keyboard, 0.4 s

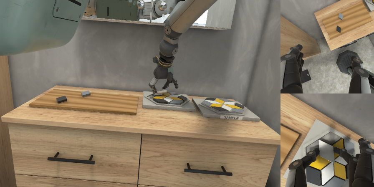R 114 252 924, -2 89 46, 86 -22 47, 36, tips 0 -30 145, 23 87 141, 0 24 147, -23 87 141. L -485 -19 625, 13 90 41, 86 11 -50, 126, tips 0 76 145, 23 -74 147, 0 -74 147, -23 -74 147. Base. Camera 315, 2 29 96, 100 -7 0

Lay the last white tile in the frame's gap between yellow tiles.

R> a1 w1 x15 index 0 1 -1
